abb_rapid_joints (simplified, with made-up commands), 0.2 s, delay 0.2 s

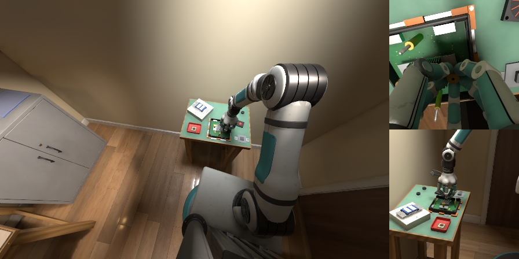R joints -17 38 110 0 32 163, 537 145 52, 0 0 -100, -84 -54 0, 15, tips 0 -16 147, 14 -5 147, 9 11 147, -9 13 147, -16 -5 147. Torso joints 704. Camera 6 209 834, 48 16 -86, 31 -95 0
MoveAbsJ [-16.7,38.0,109.8,0.4,32.0,163.4], v10, fine, tool0;
g_MoveTo 15.0;
Set_thumb [0.0,-15.9,146.6];
Set_index [13.6,-4.9,147.2];
Set_middle [9.2,11.3,147.4];
Set_ring [-9.4,13.0,147.1];
Set_little [-15.9,-5.0,147.0];
Set_torso [704.3];

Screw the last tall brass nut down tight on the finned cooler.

MoveAbsJ [-16.7,37.7,109.8,0.3,32.3,165.5], v10, fine, tool0;
g_MoveTo 19.9;
Set_thumb [0.0,-18.7,146.3];
Set_index [16.4,-5.8,146.8];
Set_middle [11.0,14.3,146.9];
Set_ring [-11.4,15.4,146.1];
Set_little [-19.0,-6.6,146.0];
